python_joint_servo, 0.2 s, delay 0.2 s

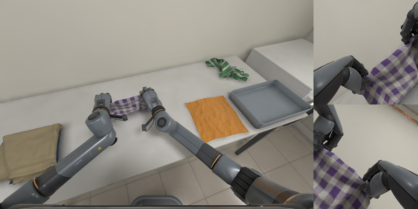R joints 17 17 -44 78 -98 -20 123, 611 69 960, 72 33 -60, 54 26 80, 0, tips 17 43 121, 25 59 125, 6 60 124, -13 54 121. L joints -1 41 -35 115 -31 -61 76, 554 240 961, 45 15 -88, -85 -23 -47, 0, tips 17 -42 122, 24 -58 124, 6 -58 124, -13 -53 121. Torso joints 755. Base. Head 0 52. Camera 126 0 1503, 62 0 -78, 0 -100 0
right.servo_j([0.303, 0.292, -0.774, 1.357, -1.702, -0.352, 2.152])
right.gripper.move(0.000)
right.move_thumb(0.017, 0.043, 0.121)
right.move_index(0.025, 0.059, 0.125)
right.move_middle(0.006, 0.060, 0.124)
right.move_ring(-0.013, 0.054, 0.121)
left.servo_j([-0.014, 0.713, -0.617, 2.003, -0.533, -1.058, 1.329])
left.gripper.move(0.000)
left.move_thumb(0.017, -0.042, 0.122)
left.move_index(0.024, -0.058, 0.124)
left.move_middle(0.006, -0.058, 0.124)
left.move_ring(-0.013, -0.053, 0.121)
torso.move(0.755)
base.move(0.000, 0.000, 0.000)
head.move(-0.001, 0.902)

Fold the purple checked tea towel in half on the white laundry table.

right.servo_j([0.238, 0.339, -0.804, 1.419, -1.742, -0.387, 2.187])
right.move_thumb(0.020, 0.064, 0.111)
right.move_index(0.024, 0.042, 0.118)
right.move_middle(0.006, 0.053, 0.121)
right.move_ring(-0.013, 0.055, 0.121)
left.servo_j([-0.089, 0.706, -0.642, 2.035, -0.618, -1.059, 1.369])
left.move_thumb(0.020, -0.065, 0.111)
left.move_index(0.024, -0.042, 0.118)
left.move_middle(0.006, -0.049, 0.120)
head.move(-0.003, 0.902)
